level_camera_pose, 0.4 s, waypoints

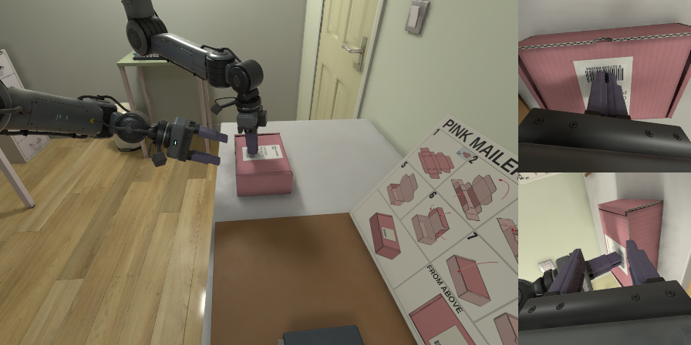R -102 366 612, 93 35 8, -35 94 -3, 60. L -17 412 693, 7 100 0, 17 -2 98, 3. Base. Camera 495, 0 58 81, 100 0 0
R475592403593535508465594497060 L496603423507600500517498598003 B500500500

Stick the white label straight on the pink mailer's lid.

R474586390593535508466594497060 L495600425508600501517498598043
